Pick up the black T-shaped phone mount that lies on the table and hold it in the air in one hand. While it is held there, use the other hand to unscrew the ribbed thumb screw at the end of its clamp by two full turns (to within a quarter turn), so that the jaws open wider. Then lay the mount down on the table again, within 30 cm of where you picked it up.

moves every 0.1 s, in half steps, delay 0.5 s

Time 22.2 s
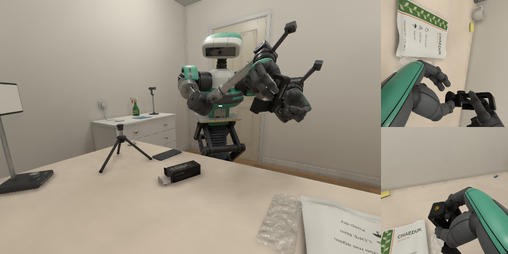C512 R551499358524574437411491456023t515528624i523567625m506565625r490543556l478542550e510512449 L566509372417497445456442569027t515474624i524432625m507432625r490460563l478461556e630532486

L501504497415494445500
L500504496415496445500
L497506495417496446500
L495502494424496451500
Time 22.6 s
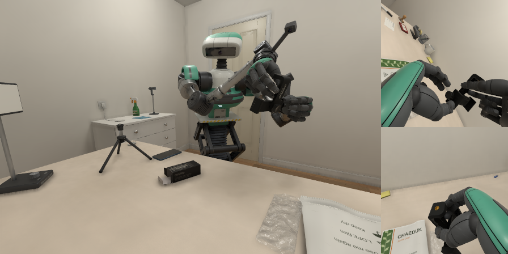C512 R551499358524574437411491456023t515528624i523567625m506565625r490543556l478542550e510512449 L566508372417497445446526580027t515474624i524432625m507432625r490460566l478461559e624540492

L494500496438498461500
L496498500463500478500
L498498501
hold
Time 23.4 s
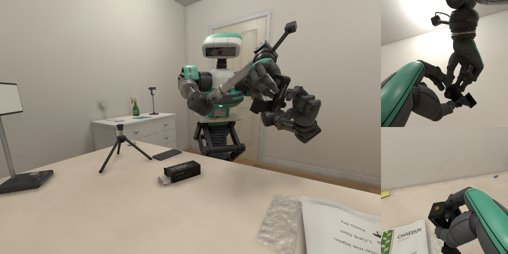C512 R551499358524574437411491456023t515528624i523567625m506565625r490543556l478542550e510512449 L564509371417497444487598513027t515474624i524432625m507432625r490460566l478461559e609534481

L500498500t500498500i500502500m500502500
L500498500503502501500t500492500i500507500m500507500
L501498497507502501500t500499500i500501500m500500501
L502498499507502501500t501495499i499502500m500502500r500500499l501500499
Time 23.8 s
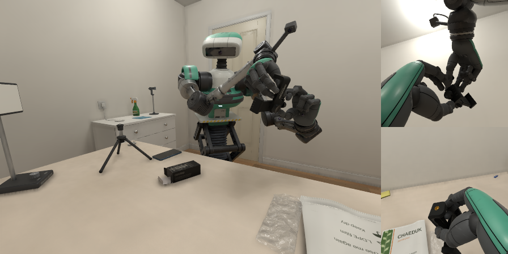C512 R551499358524574437411491456023t515528624i523567625m506565625r490543556l478542550e510512449 L564509371417497444487598513027t515474624i524432625m507432625r490460566l478461559e609534481

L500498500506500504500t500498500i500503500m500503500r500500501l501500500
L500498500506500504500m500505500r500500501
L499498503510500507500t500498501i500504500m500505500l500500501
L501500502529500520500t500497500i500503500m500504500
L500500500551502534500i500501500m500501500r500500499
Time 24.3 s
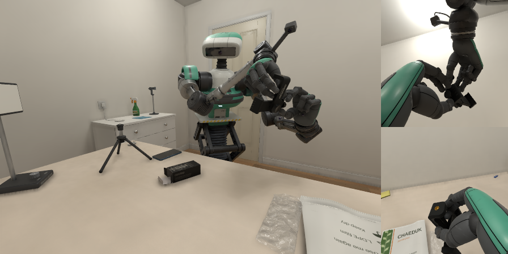C512 R551499358524574437411491456023t515528624i523567625m506565625r490543556l478542550e510512449 L564509371416498445487598517020t515470624i524435625m507434625r490460566l479461559e610534481

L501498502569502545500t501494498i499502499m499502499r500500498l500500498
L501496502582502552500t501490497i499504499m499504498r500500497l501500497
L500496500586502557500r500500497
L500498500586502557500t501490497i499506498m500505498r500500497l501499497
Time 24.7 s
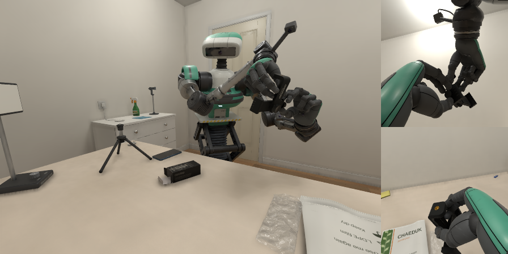C512 R551499358524574437411491456023t515528624i523567625m506565625r490543556l478542550e510512449 L564509371416498445482595524013t515468624i524440625m507440625r490460567l479461559e610537484

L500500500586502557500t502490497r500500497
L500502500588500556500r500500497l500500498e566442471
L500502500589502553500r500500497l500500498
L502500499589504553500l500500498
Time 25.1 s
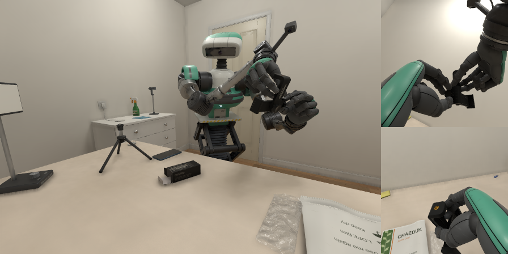C512 R551499358524574437411491456023t516528624i523567625m506565625r490543556l478542550e510512449 L564508371416498446455558568010t515466624i524440625m506442625r490460564l479461557e619541491

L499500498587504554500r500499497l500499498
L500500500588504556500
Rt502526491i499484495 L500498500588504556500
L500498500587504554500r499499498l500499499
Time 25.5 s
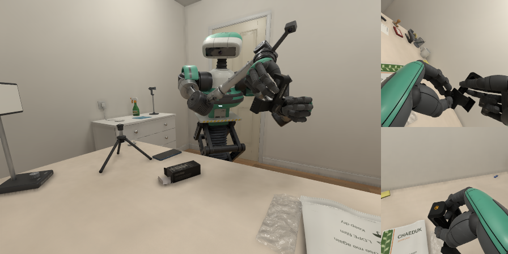C512 R551499358524574437411491456023t516528624i523567625m506565625r490543556l478542550e510512449 L564508371417497445446484583009t514466624i524441625m506442624r490460561l479461555e633531486

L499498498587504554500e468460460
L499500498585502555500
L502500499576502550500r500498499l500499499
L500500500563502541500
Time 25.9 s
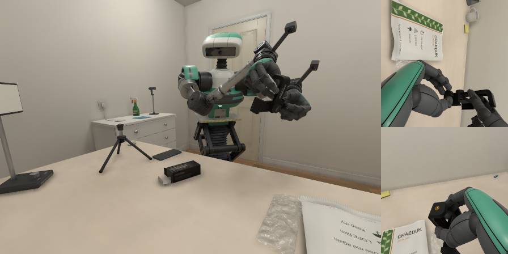C512 R551499358524574437411491456023t515528624i524567625m506565625r490543556l478542550e510512449 L565508371416497445474414544009t515466624i524441625m506442624r490459558l479460552e631523478

L500500500535502523500
hold
hold
L501498502500500500500
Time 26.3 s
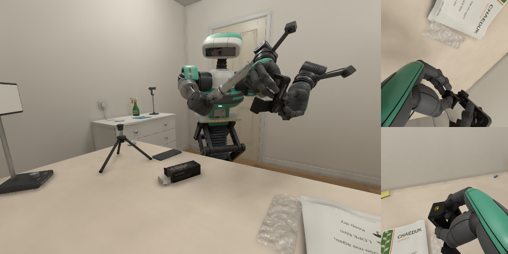C512 R551499358523574437411491456023t515528624i524567625m506565625r490543556l478542550e510512449 L564508371416498445509401490009t515466624i524441625m506442624r490458556l478459551e624515470

hold
Lt501493498i499505499m500503499
L500498500496500497500t500498500i500502500m500501500
L501498502494500496500t500501500i500499500m500499500
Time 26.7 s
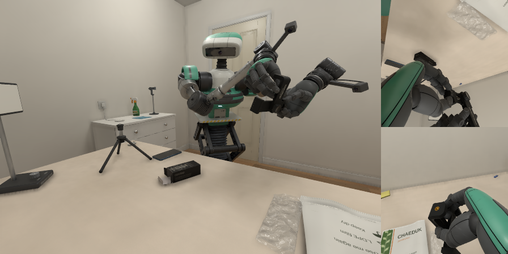C512 R551499358524574437411491456023t515528624i524567625m506565625r490543556l478542550e510512449 L564508370416498446523408469009t515466624i524441625m506442625r490457556l478458551e621512468

L502498504491500495500t500501500m500499500
L502498504487498491500t500502500i500498500m500498500
L504500505468498478500t500502500i500498500m500497500
L507500506446498465500t500506500i500494500m500493500r500501501l500501501
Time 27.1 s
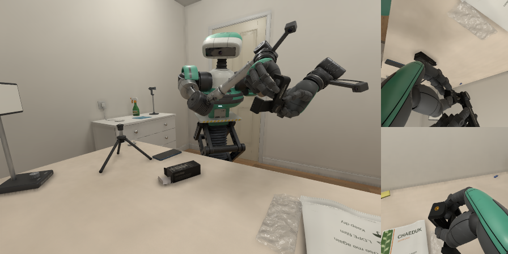C512 R551499358524574437411491456023t515528624i524567625m506565625r490543556l478542550e510512449 L564508371416498446523408469009t515466624i524441625m506442625r490457556l478458551e621512468

L507500506430498453500t500506500m500493500r500501502
Rt504527491 L504498505420498447500r500502506l500501504e543532540
L502498504415498445500i500498500m500497500r500501504l501503505
L501500502413498446500r500501507l501502506
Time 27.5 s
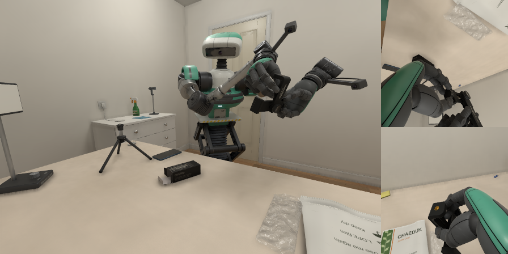C512 R551499358524574437411491456023t515528624i524567625m506565625r490543556l478542550e510512449 L565508371416498445517404478013t515468624i524438625m506440625r490457556l478458551e624515471

L499500503415498445500
L501500502414498443500t501501500r500501504l500499503e515532537
Rt505526490 L500500500412498444500l500500502
L500500500413496446500
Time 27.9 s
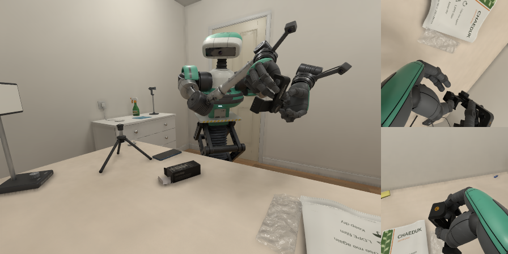C512 R551499358524574437411491456023t514528624i525567625m506565625r490543556l478542550e510512449 L566508372416498445476411539026t514474624i524433625m506432625r490459561l478460554e632522478

L502500499413496446500
L501500497413496446500
L501500497413496446500
L503504496415496445500
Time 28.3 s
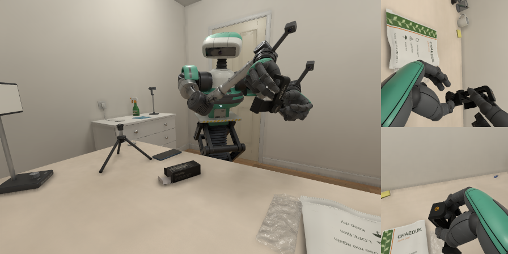C512 R551499358524574437411491456023t514528624i525567625m506565625r490543556l478542550e510512449 L566508372416499446451460577027t515474624i524432625m506432625r490460565l478461559e635529487

L500506496415496445500
L497506495416498447500
L494502496423498454500
L494500496437498463500
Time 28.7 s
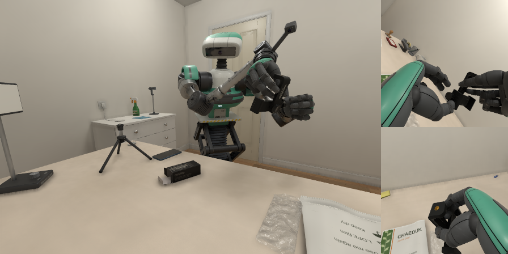C512 R551499358524574437411491456023t515528624i525567625m506565625r490543556l478542550e510512449 L566508372416498446449536578028t515475624i524432625m506432625r490460566l478461560e623541492

L496498497463500478500
hold
hold
hold
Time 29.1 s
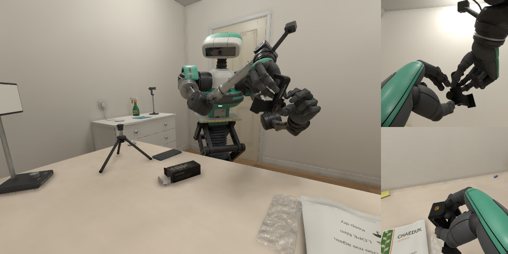C512 R551499358524574437411491456023t515528624i525567625m506565625r490543556l478542550e510512449 L565509371416499445476590536028t515475624i524432625m506432625r490460566l478461560e610538485

Rt505526490i497483494 L498500501502498504500t500498500i500503500m500502500
L496500502504496505500t500492500i500505500m500508500
L496500502504498505500t500490500m500510500
L498498501504500505500t500496500i500505500m500505500
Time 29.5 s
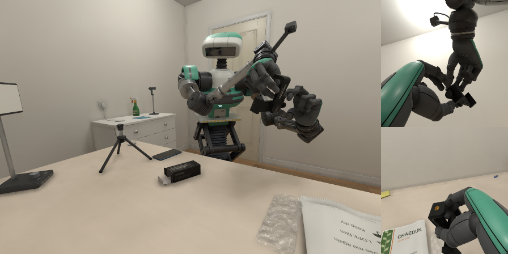C512 R551499358524574437411491456023t515528624i525567625m506565625r490543556l478542550e510512449 L565509371416498445489598514028t515475624i524432625m506432625r490460566l478461560e609534480

L500500500506500504500t500497500i500505500m500503500
L500500500511500506500t500500499i500501500m500501500
L501498502532500522500t500495499i499501499m500503499r500499499l501500499
L499498503556502540500t500496499i499500499r500500497l501500497
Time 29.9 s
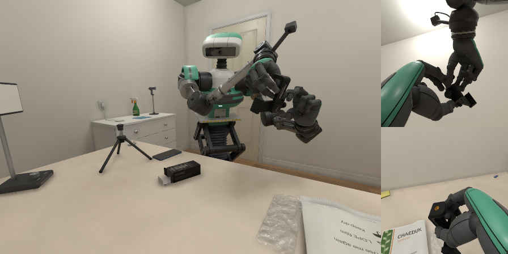C512 R551499358524574437411491456023t516528624i524567625m506565625r490543556l478542550e510512449 L564509371417497444486598516016t515469624i524436625m506438625r490460566l478461560e608535482

L499498503577504552500t500496499
L501496502590504562500t501496499i500501500m500503499r500500497l501500497
L501496502595502566500t501494498i500502499m500504498r500500497l501500497
L500498500597502565500
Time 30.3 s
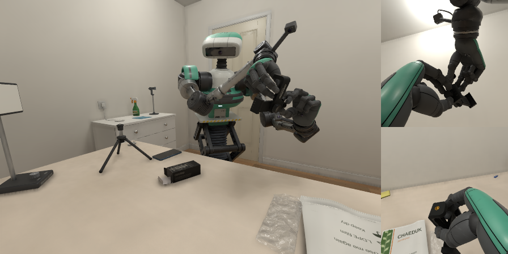C512 R551499358524574437411491456023t516528624i524567625m506565625r490543556l478542550e510512449 L564509371417497444478593528012t515467624i524439625m506440626r490460566l478461559e608538485

L500502500598504564500t501492498i500503499m500505498r500500497l500500498
L500504500598504564500l500499498
L500502500600504564500r500499497e533440458
L498500501598506563500t500491497i499504499m500505498l500499498
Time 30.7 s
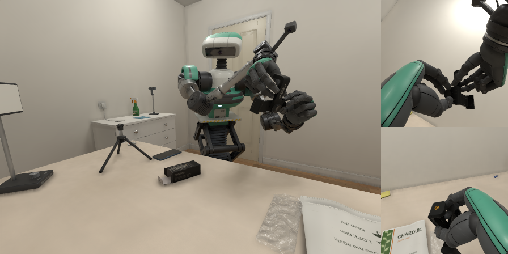C512 R551499358524574437411491456023t516528624i524567625m506565625r490543556l478542550e510512449 L564508371417496444448542575011t515466624i523439625m506440625r490460562l479461556e619542492

L500498500598506563500
L500498500598506564500e477458456
L500498500598504564500m499505498r499499499l500499499
L500500500596504563500
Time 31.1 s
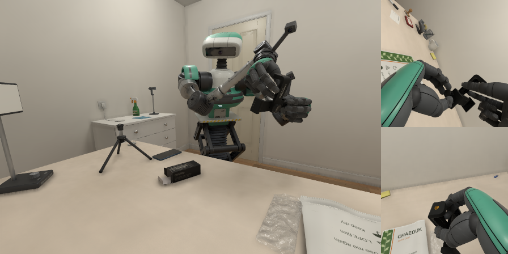C512 R551499358524574437411491456023t516528624i524567625m506565625r490543556l478542550e510512449 L564508371418496444451456575010t516465624i524440625m506441625r490460559l479460553e631530485

L500500500584506558500
L500498500568504546500m500505498r500498499
L499498503539502526500
L499498503513502509500
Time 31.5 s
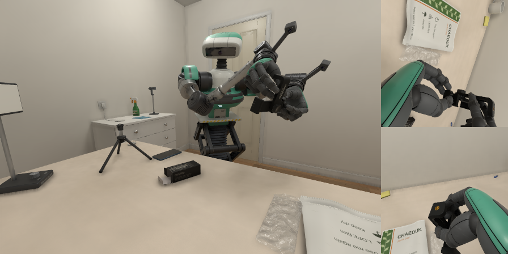C512 R551499358523574437411491456023t515528624i524567625m506565625r490543556l478542550e510512449 L564508371418497444483406530009t516465624i524440625m507441625r490459557l479460552e627521476

Lt500493498m500504498l500499500
Lt500495499i500502500m500503499
Lt500496499m500502499
L502502499496500497500t500498500i500501500m500501500l500501500
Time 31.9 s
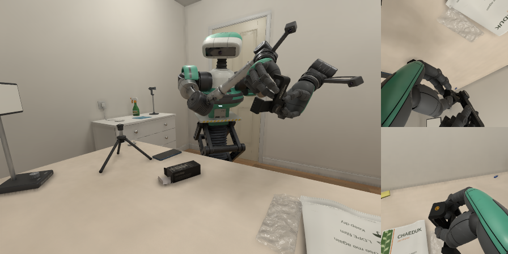C512 R551499358523574437411491456023t515528624i524567625m506565625r490543556l478542550e510512449 L564508371417497444521406473009t515465624i524440625m506442625r490458556l478459551e620515469

L504500498494498496500t500500499i500499500m500499500
L503500501491498495500t500501500i500498500
L502500504484500490500t500501500i500498500m500498500
L504500505464500475500t500502500i500497500m500497500
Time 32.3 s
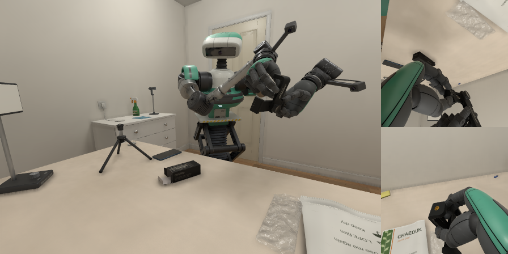C512 R551499358524574437411491456023t515528624i524567625m506565625r490543556l478542550e510512449 L564508371417497444523407471010t515466624i524440625m506441625r490457556l478458551e620514469

L506498504442498461500t500505500i500494500m500492500r500501501l501500501e537526527
L507498506423496448500t500506500i500495500r500500503
L505498506410496438500r500501504l501502505
L503498505404496437500r500503505l500501504
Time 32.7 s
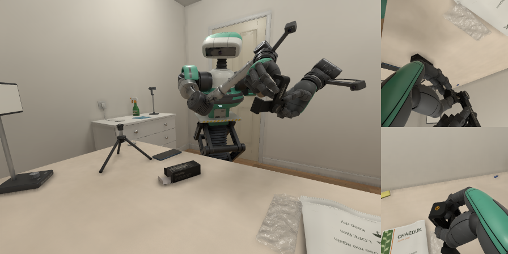C512 R551499358524574437411491456023t515528624i524567625m506565625r490543556l478542550e510512449 L565509371417497444518404478013t515468624i524438625m506440625r490457556l478459551e621516470

L499498503404496437500i500499500r500502506l501502504
L498500501403496435500t500501500l501500504e518536543
L500500500403496435500r500499503
L501498502402496437500r500500502l500500502
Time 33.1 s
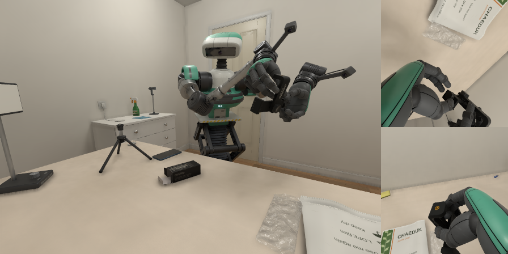C512 R551499358524574437411491456023t516528624i524567625m506565625r490543556l478542550e510512449 L566508371417497444487404523024t515473624i524433625m506433625r490457558l478459552e630523478

Rt503526491 L501498502402496437500l500500501
L502500499402494436500
L501504497402494436500
L498510496404494437500
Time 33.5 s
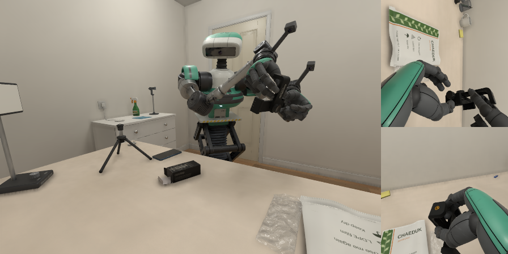C512 R551499358524574437411491456023t516528624i524567625m506565625r490543556l478542550e510512449 L566508372417498444450459576027t515474624i524432625m506432625r490460564l479461558e634531487

L496510495407496438500
L495506494417496446500
L496500495431498457500
L496498497458500476500
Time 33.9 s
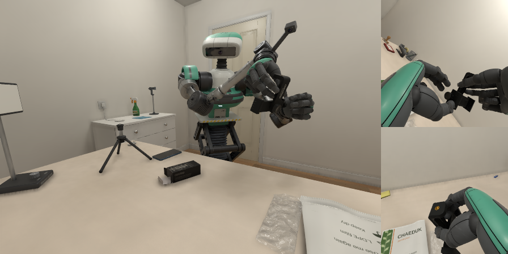C512 R551499358524574437411491456023t515528624i524567625m506565625r490543556l478542550e510512449 L566507372417497445449544574027t515474624i524432625m506432625r490460566l479461559e618543493

L500498500485500492500
hold
hold
L499498498503502501500t500498500i500502500m500502500
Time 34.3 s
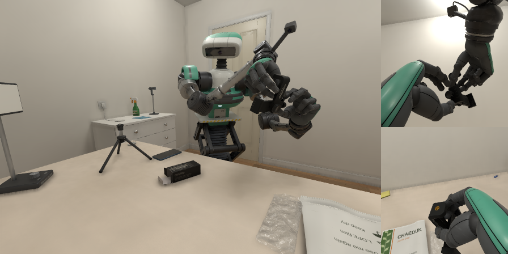C512 R551499358524574437411491456023t515528624i524567625m506565625r490543556l478542550e510512449 L565509371417498444480595525027t515474624i524432625m506432625r490460566l479461559e607537483

L499500498505502502500t500493500i500507500m500504500
L500498500506500504500t500491500i500510500m500504500
L500498500506500504500t500496500i500504500m500505500
L500498500506500504500t500497500i500504500m500505500
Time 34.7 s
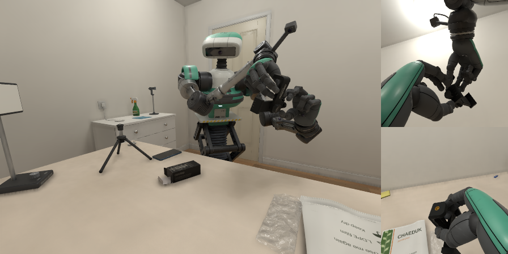C512 R551499358524574437411491456023t515528624i524567625m506565625r490543556l478542550e510512449 L564509371417497444487598513027t515474624i524432625m506432625r490460566l479461559e607535481

L501500502511500508500t500502500
L501500502532502522500t500498500i499502500m500500499
L500498500557502537500t500494498i499503499m500501499r500500499l500500499
L501496502577502552500t501489497i499504498m500503498r500500497l501500497
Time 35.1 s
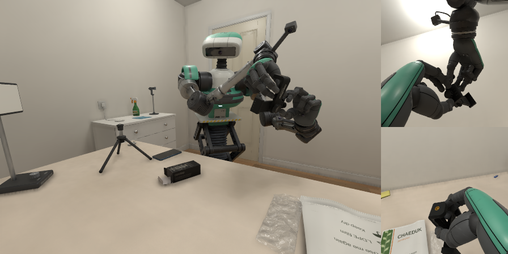C512 R551499358524574437411491456023t515528624i524567625m506565625r490543556l478542550e510512449 L564509371417497445486598517015t515468624i524439625m506436625r490460566l479461559e607536482

L501494502590504562500i499505498
L501494502596504563500t502491497m500504498r500500497
L501498502597502565500m500504499r500500497l500500498
L502502499598502564500l500500498
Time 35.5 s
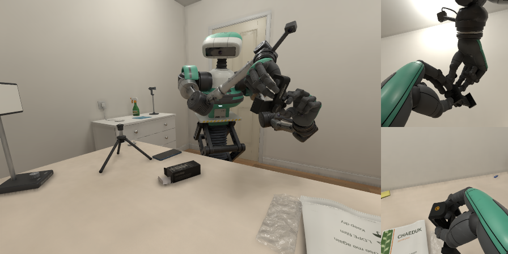C512 R551499358524574437411491456023t515528624i524567625m506565625r490543556l478542550e510512449 L564509371417498445471587540012t515467624i524441625m506439624r490460566l479461559e608541487

L501504497600502564500t502491498r500500497l500500498
L499502498599504562500r500500497l500499498
L498502501599506562500
L500500500599506562500r500499498l500499498
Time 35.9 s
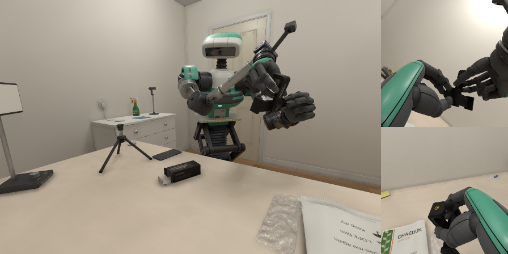C512 R551499358524574437411491456023t516528624i524567625m506564625r490543556l478542550e510512449 L564508371416496446447532579009t514466623i523442625m506440624r490460562l479461556e627538490

L502498499598504564500
L502496499598504564500
L499498498596506563500r499499499l500499499
L499498498584504558500e461462463
